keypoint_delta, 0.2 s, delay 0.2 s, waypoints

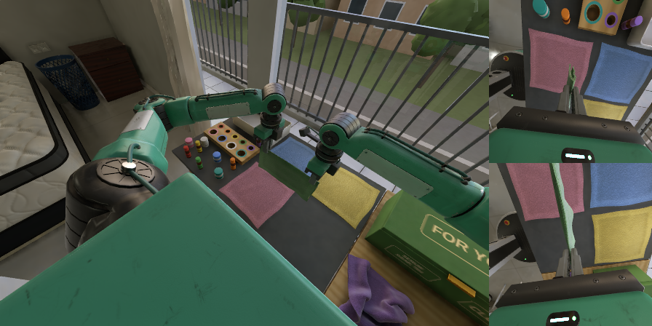R 229 493 338, 0 100 0, 71 0 71, 4. L 85 495 483, 0 100 -1, 72 0 70, 6. Base. Head 44 50. Camera 725, 0 77 64, 100 0 0

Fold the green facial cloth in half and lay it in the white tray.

R500500500503500504496500497 L500500500502501504496501498 B505599502
